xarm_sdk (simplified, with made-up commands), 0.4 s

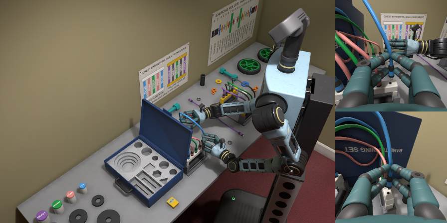R 491 -42 163, 67 74 1, 74 -67 8, 0, tips 18 -8 132, 19 8 132, -19 8 131, -19 -16 131. L 341 30 165, 86 -51 0, -51 -86 -2, 1, tips 19 7 131, 19 -10 132, -19 -11 130, -19 13 131. Base. Camera 95 1187 1447, 27 -68 -68, -93 -36 0
right.set_servo_cartesian([491.3, -41.8, 163.4, 84.3, -85.6, 143.4])
right.set_gripper_position(0)
right.move_thumb(18.3, -8.4, 131.6)
right.move_index(18.6, 7.8, 131.5)
right.move_middle(-18.6, 7.9, 130.9)
right.move_ring(-18.6, -16.0, 130.8)
left.set_servo_cartesian([341.3, 29.5, 164.8, -88.7, -88.9, -122.3])
left.set_gripper_position(4)
left.move_thumb(18.6, 7.0, 131.1)
left.move_index(18.6, -9.7, 131.7)
left.move_middle(-18.6, -11.2, 130.5)
left.move_ring(-18.6, 12.5, 130.6)
base.move(0.0, 0.0, 0.0)

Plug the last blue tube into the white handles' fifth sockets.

right.set_servo_cartesian([490.6, -41.2, 159.9, 89.6, -85.5, 138.1])
right.move_thumb(19.1, 19.6, 113.4)
right.move_index(18.6, -31.3, 101.0)
right.move_middle(-18.6, -29.4, 102.7)
right.move_ring(-18.6, 23.5, 105.2)
left.set_servo_cartesian([341.1, 30.1, 162.5, -98.1, -88.8, -113.0])
left.set_gripper_position(0)
left.move_thumb(18.5, -20.3, 113.1)
left.move_index(18.6, 29.9, 102.2)
left.move_middle(-18.6, 25.6, 104.7)
left.move_ring(-18.6, -25.3, 104.8)
base.move(0.1, -0.1, 0.0)
